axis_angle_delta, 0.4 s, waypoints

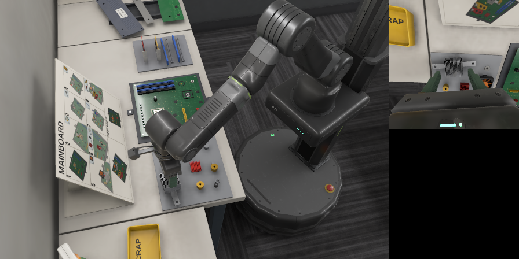R 683 -30 925, 0 0 -100, -30 -95 0, 67. Base. Camera 948 420 1882, -36 -45 -82, -79 61 1

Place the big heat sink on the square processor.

position: -0.1 0.0 -4.2
base: 0.0 0.0 0.0
